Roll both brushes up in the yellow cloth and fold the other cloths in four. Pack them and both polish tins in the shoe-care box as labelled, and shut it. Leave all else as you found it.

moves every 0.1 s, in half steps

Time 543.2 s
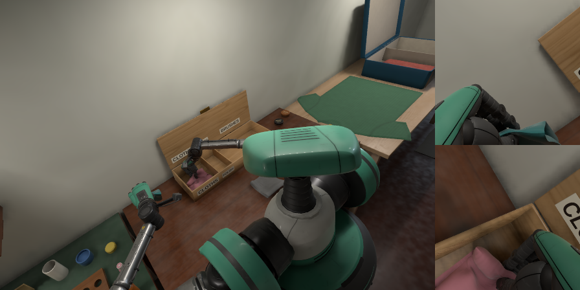C541 R437718441521597491411523538000t515537625i520552626m503551626r488547621l473549609e531656417 L401674387469581550544559432000t515466624i524452625m503451625r487453622l472451609e419642262

R500500498501478504500
R500500498502480502500
R500500498502484502500
hold
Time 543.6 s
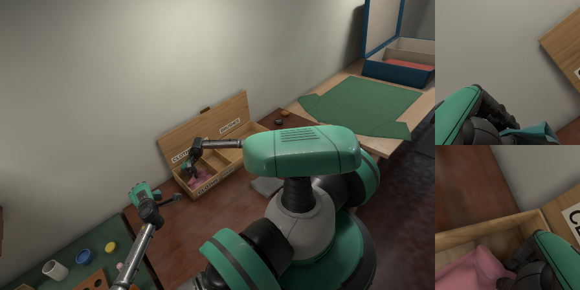C541 R437718441520598494406521527000t515537625i520552626m503551626r488547621l473549609e532656418 L401674387469581550544559432000t515466624i524452625m503451625r487453622l472451609e419642262

hold
hold
R500498500502504502500
R500498502503510507500t502520493i500488496m501495497r500502500l499502500
R499500504502516509500t501508497i501499498m501502498r500508500l500506500
